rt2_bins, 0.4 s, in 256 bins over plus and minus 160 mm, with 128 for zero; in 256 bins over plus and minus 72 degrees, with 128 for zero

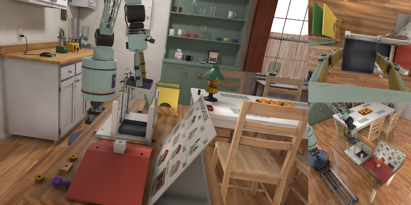R 456 -788 234, 18 0 -98, -3 -100 -1, 127. Base. Camera 594 -2062 496, -4 96 -28, 99 8 11

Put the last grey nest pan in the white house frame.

0 135 121 121 129 126 130 78 128 128 128
